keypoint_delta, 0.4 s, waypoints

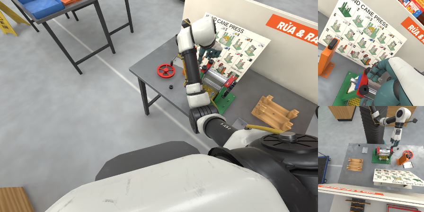R 225 473 528, 0 100 1, 77 0 64, 44, tips 15 17 124, 24 76 126, 7 76 126, -10 40 66, -22 39 60. Base. Camera 733, 0 87 48, 100 0 0

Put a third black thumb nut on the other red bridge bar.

R450535504520501478479501521t500500500i500500500m500500500r500500500l500500499 B500500500
